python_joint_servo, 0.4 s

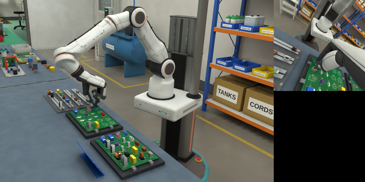R joints 13 30 89 -37 123 146, 493 -102 54, -3 1 -100, -92 39 3, 0, tips 21 56 176, 23 75 179, 9 62 99, -14 58 88, -31 57 79. Torso joints 360. Base. Camera 1356 882 605, -72 -60 -35, -64 76 3
arm.servo_j([0.235, 0.521, 1.559, -0.642, 2.149, 2.547])
arm.gripper.move(0.000)
arm.move_thumb(0.021, 0.056, 0.176)
arm.move_index(0.023, 0.075, 0.179)
arm.move_middle(0.009, 0.062, 0.099)
arm.move_ring(-0.014, 0.058, 0.088)
arm.move_little(-0.031, 0.057, 0.079)
torso.move(0.360)
base.move(0.000, 0.000, 0.000)

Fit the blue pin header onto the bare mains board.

arm.servo_j([0.236, 0.512, 1.556, -0.651, 2.165, 2.538])
arm.move_thumb(0.021, 0.049, 0.176)
arm.move_index(0.023, 0.083, 0.178)
arm.move_middle(0.009, 0.062, 0.100)
arm.move_ring(-0.014, 0.058, 0.089)
arm.move_little(-0.030, 0.057, 0.080)
